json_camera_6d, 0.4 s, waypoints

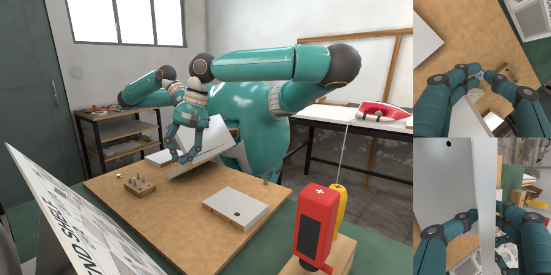R -21 -34 735, 53 82 -21, 53 -52 -68, 11, tips 0 -12 143, 12 17 146, -12 17 146. L -71 50 584, -27 93 25, -96 -24 -17, 4, tips 0 11 146, 12 -10 147, -12 -10 147. Base. Camera 391, -3 -95 -32
{"right": {"position": [-0.021, -0.034, 0.735], "rotation": [0.664, -0.246, 0.706, 0.527, -0.515, -0.676], "gripper": 0.011, "thumb": [0.000, -0.012, 0.143], "index": [0.012, 0.017, 0.146], "middle": [-0.012, 0.017, 0.146]}, "left": {"position": [-0.071, 0.050, 0.584], "rotation": [0.100, 0.283, -0.954, -0.957, -0.235, -0.170], "gripper": 0.004, "thumb": [0.000, 0.011, 0.146], "index": [0.012, -0.010, 0.147], "middle": [-0.012, -0.010, 0.147]}, "base": [0.000, 0.000, 0.000]}

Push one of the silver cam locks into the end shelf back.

{"right": {"position": [-0.056, -0.051, 0.762], "rotation": [0.661, -0.252, 0.707, 0.364, -0.716, -0.596], "gripper": 0.000, "thumb": [0.000, 0.014, 0.128], "index": [0.012, -0.007, 0.135], "middle": [-0.012, -0.006, 0.136]}, "left": {"position": [-0.059, 0.017, 0.604], "rotation": [-0.311, 0.193, -0.931, -0.877, -0.435, 0.203], "gripper": 0.000, "thumb": [0.000, 0.006, 0.144], "index": [0.012, -0.007, 0.147], "middle": [-0.012, -0.004, 0.145]}, "base": [0.000, 0.000, 0.000]}
